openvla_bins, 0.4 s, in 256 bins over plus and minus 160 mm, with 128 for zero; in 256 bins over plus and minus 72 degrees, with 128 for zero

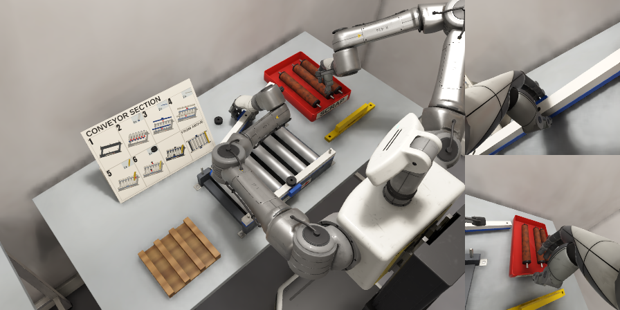R 339 -258 1508, 3 57 82, -9 -81 57, 39, tips 14 23 134, 25 79 136, 7 78 135, -11 79 131. L 49 -155 1651, -3 55 84, 84 47 -28, 33, tips 14 -24 134, 25 -74 135, 7 -74 135, -11 -74 131. Base. Camera 1303, -3 -58 -82

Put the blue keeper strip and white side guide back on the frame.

128 128 128 128 128 128 97 128 128 128 128 128 128 128 128 128 128 128 128 128 127 126 128 128 128 46 128 128 128 128 128 128 128 128 128 128 128 128 128 128 128
